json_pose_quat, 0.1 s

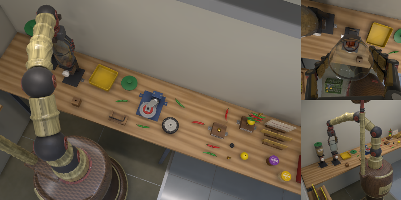R 527 326 323, 0 0 -100, 31 -95 0, 98. Base. Camera -45 -354 1604, 37 10 -92, 41 -91 6
{"arm": {"position": [0.527, 0.326, 0.323], "rotation": [0.000, -0.987, -0.159, -0.001], "gripper": 0.098}, "base": [0.000, 0.000, 0.000]}

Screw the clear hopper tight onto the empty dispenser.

{"arm": {"position": [0.528, 0.326, 0.322], "rotation": [-0.002, -0.994, -0.111, -0.004], "gripper": 0.092}}
